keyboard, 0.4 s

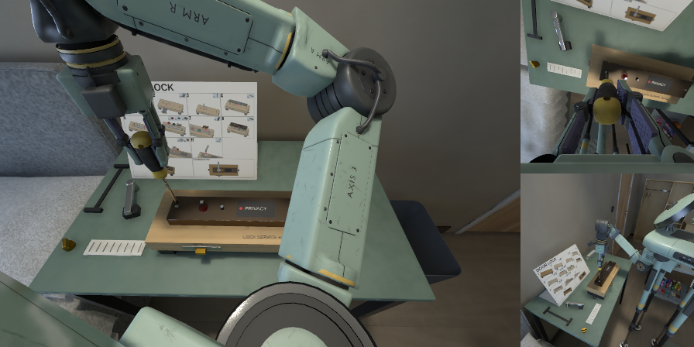R -195 246 270, 1 100 0, 98 -1 20, 31. Base. Head 22 48. Camera 533, 0 74 67, 100 0 0

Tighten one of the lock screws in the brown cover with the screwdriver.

> a2 w2 q49 x31
